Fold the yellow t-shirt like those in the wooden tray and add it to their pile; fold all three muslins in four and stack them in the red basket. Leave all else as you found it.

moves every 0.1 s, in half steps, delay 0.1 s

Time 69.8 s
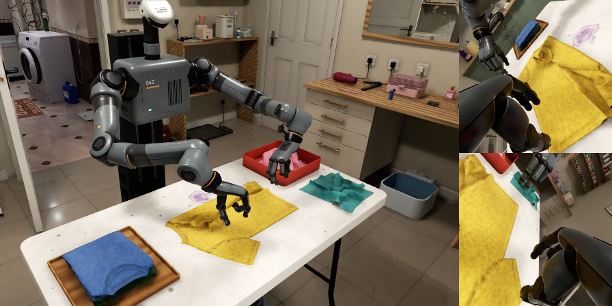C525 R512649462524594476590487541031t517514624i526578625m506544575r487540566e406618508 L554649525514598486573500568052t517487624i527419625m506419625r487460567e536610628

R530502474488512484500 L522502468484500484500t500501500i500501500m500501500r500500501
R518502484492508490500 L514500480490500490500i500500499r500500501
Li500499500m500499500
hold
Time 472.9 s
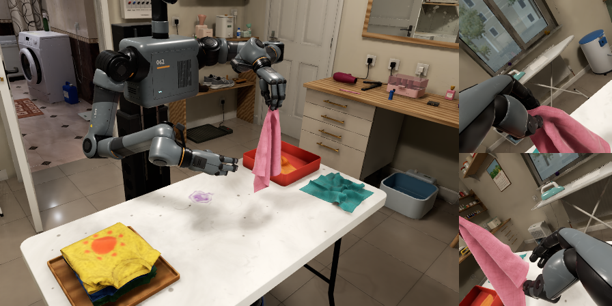C525 R504623502562538569574500433032t517523623i526571625m506571624r487540566e386629538 L539582528512596474448529580000t517457621i524443624m506447623r486457556e552557645

R502502500 L500500500502514498500
R504506498502500498500i500499500m500501500 L500500500504526496500
R506508498502498498500t500504500i500497500m500499500 L502498500504532496500
R504506498502498498500t500501500i500499500 L502498500504534498500
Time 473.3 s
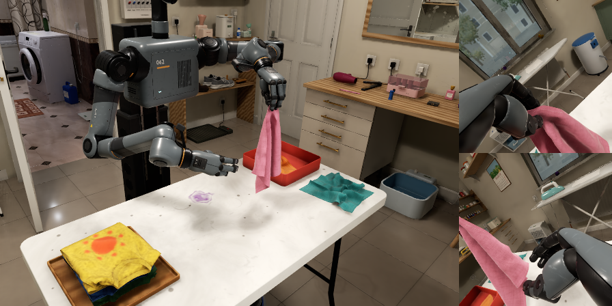C525 R504623502562537569575500433032t517523623i526571625m506571624r487540566e386629538 L539582527511596474456528586000t517457621i524443624m506447623r486457556e552556647

R504506498t500504500i500497500m500498500 L500500500506534498500
R504508496502500498500t500499500i500501500 L500500500506534496500
R504506496 L500498500504534496500
R504506498502498498500i500501500 L502498500504534498500
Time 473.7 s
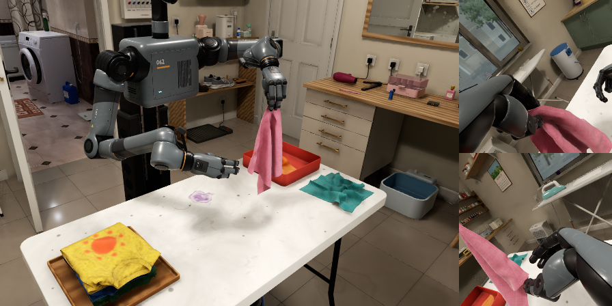C525 R505625502562535570575500434028t517526623i525569625m506570624r487540566e387629538 L539582527507597476480525595000t517457621i524443624m506447623r486457556e551554650

R504508498 L502498500504532498500
R504508498502500500500i500499500m500501500 L500500500504532496500
R506506498502500500500t500501500m500499500 L500500500506534496500e500484492
R506506498502498498500m500501500 L500498500506534498500
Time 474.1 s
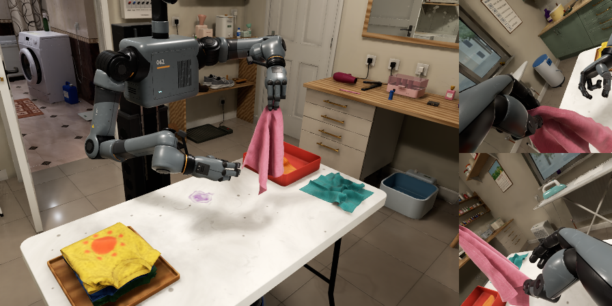C525 R506626501561534571576500435030t517524623i526570625m506570624r487540566e388629538 L540582527504597478504522597000t517457621i524443624m506447623r486457556e551552651

R504506496502498498500t500504500i500498500m500498500 L500498498504534496500
R504506496t500501500i500499500 L500500498504534496500
R504508498502500498500 L502500500506534496500
R504508498 L500498500506534496500
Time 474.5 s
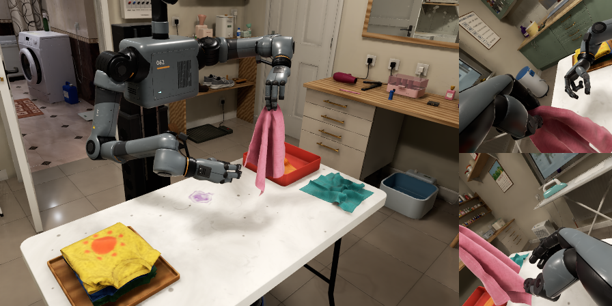C525 R507627500561532572576500435026t517526623i525568625m506569624r487540566e390630537 L540582527502598481530518594000t517457621i524443624m506447623r486457556e552551648

R504506498502498498500 L500498500504534496500
R504506498i500499500m500501500 L500498500504534498500
R504508498m500500501 L500500500506534498500
R504506498502500498500m500501500 L500500498506534496500
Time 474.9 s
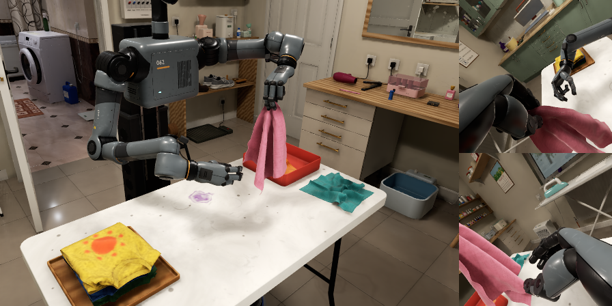C525 R508629500561530573577500436026t517526623i525568625m506568624r487540566e391630537 L540582527499599484553514584000t517457621i524443624m506447623r486457556e553553642

R504506498502498498500t500501500m500499500 L500500498506534496500
R504508496502498498500 L500500498504532496500e501498464
R504508496 L500498500504532496500
R504506498502500498500m500499500 L500498500506532496500
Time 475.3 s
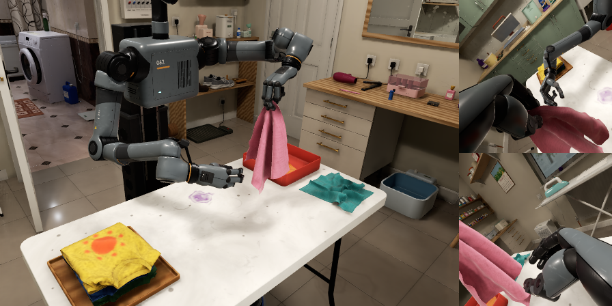C525 R509631500560529574578500437025t517526623i525567625m506568624r487540566e392630536 L540582527499599488572509568000t517457621i524443624m506447623r486457556e553554634

L498500500504520498500
hold
hold
hold
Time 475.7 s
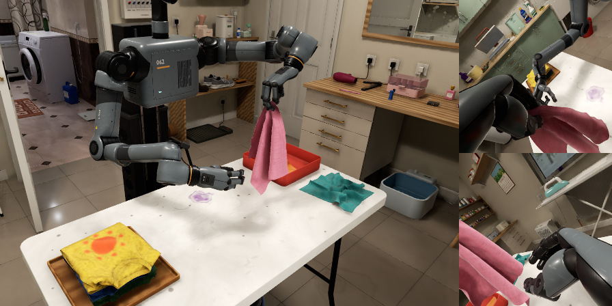C525 R510631499561527575578500437025t517526623i525567625m506567624r487540566e393629536 L539582527499600491582506557000t517457621i524443624m506447623r486457556e553554629

hold
hold
hold
R500500500
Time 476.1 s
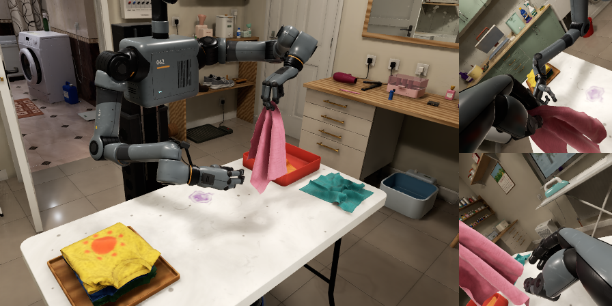C525 R510631499561528575578500437025t517526623i525567625m506567624r487540566e393629536 L539582527499600491582506557000t517457621i524443624m506447623r486457556e553554629

hold
hold
hold
hold
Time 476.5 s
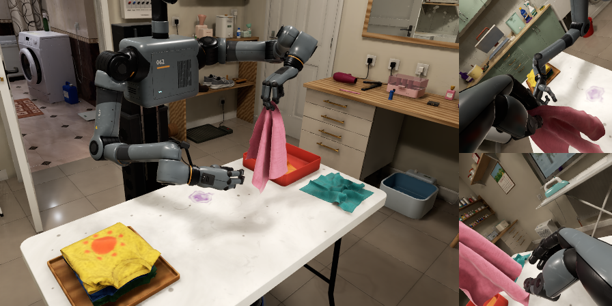C525 R510631499561528575578500437025t517526623i525567625m506567624r487540566e393629536 L539582527499600491582506557000t517457621i524443624m506447623r486457556e553554629

hold
hold
hold
hold
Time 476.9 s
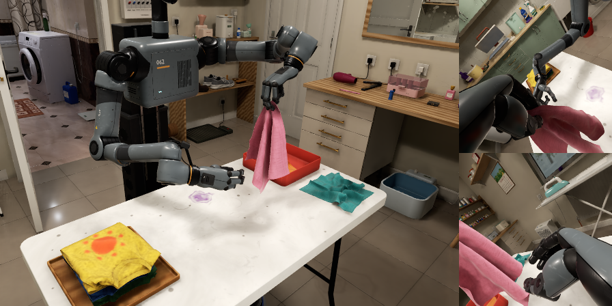C525 R510631499561528575578500437025t517526623i525567625m506567624r487540566e393629536 L539582527499600491582506557000t517457621i524443624m506447623r486457556e553554629

hold
hold
hold
hold
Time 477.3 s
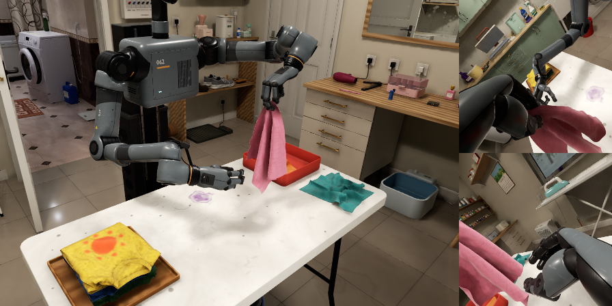C525 R510631499561528575578500437025t517526623i525567625m506567624r487540566e393629536 L539582527499600491582506557000t517457621i524443624m506447623r486457556e553554629

hold
R500500506
R495502534502504500500
R491504564504508498500i500499500
